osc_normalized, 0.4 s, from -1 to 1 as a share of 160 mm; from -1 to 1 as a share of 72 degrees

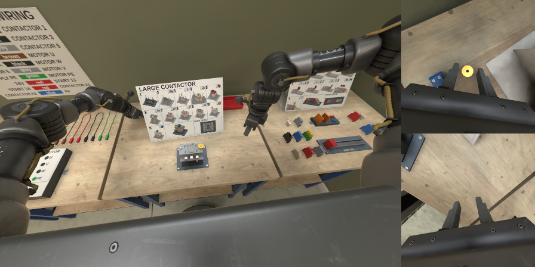R 461 -269 152, 0 0 -100, 81 -59 0, 34. L 741 279 29, 39 -35 -85, -67 -74 0, 39. Base. Head -7 55. Camera 122 -9 649, 57 -7 -82, -12 -99 0

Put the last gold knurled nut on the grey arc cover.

[0.000, 0.000, 0.000, 0.000, 0.000, 0.000, 0.39, -0.002, -0.001, -0.044, 0.000, 0.000, 0.000, 0.28, 0.000, 0.000, 0.000, 0.000, 0.000]
